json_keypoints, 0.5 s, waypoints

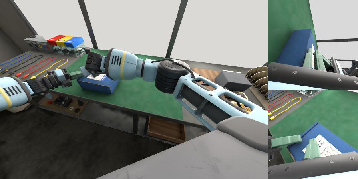R 730 99 875, 69 31 -65, 41 -91 0, 0. L 733 153 872, 47 -86 -19, -20 -31 93, 9. Base. Camera 214 -23 1224, 63 -20 -75, -30 -95 0
{"right": {"points": [647.0, 61.3, 952.5, 726.2, 107.8, 874.6, 734.4, 89.5, 874.6]}, "left": {"points": [676.9, 256.5, 895.1, 730.3, 148.6, 885.4, 736.0, 157.6, 858.7]}, "base": [0.0, 0.0, 0.000]}

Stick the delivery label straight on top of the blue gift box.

{"right": {"points": [636.1, 43.0, 943.1, 715.5, 89.5, 865.5, 723.7, 71.2, 865.6]}, "left": {"points": [676.6, 256.3, 890.6, 730.2, 148.3, 881.1, 736.1, 157.9, 853.1]}, "base": [0.0, 0.1, 0.000]}
